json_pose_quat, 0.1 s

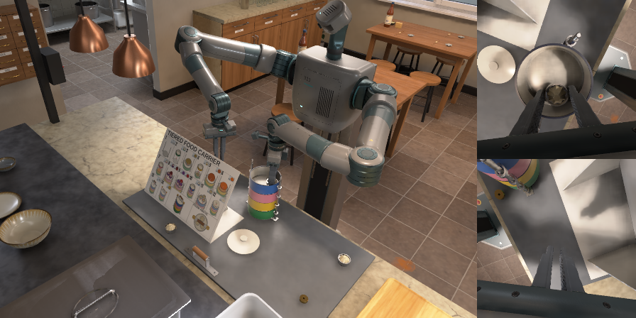R 502 -199 180, 0 0 -100, 87 -49 0, 14. L 458 56 178, 0 0 -100, -86 -51 0, 49. Base. Camera 1393 709 1102, -60 -54 -59, -69 72 4
{"right": {"position": [0.502, -0.199, 0.180], "rotation": [0.001, -0.864, -0.504, 0.001], "gripper": 0.014}, "left": {"position": [0.458, 0.056, 0.178], "rotation": [0.001, 0.869, -0.494, -0.002], "gripper": 0.049}, "base": [0.000, 0.000, 0.000]}

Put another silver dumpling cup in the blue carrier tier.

{"right": {"position": [0.502, -0.199, 0.179]}, "left": {"position": [0.458, 0.056, 0.185]}}
